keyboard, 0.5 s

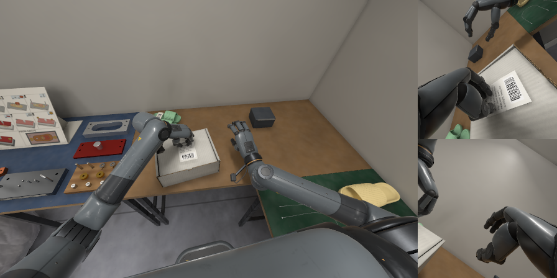R 101 473 427, -25 47 85, -14 -88 44, 49, tips 17 14 123, 27 80 124, 6 80 124, -16 80 121. L -112 537 421, -3 99 16, -88 4 -47, 15, tips 15 -31 122, 25 -61 123, 6 -64 123, -14 -67 121. Base. Head -12 50. Camera 1476, 0 77 64, 100 0 0

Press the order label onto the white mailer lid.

L> a1 r7 w3 z12 thumb 2 10 3 index 1 -8 2 middle 0 -2 1 B 0 0 -0.1
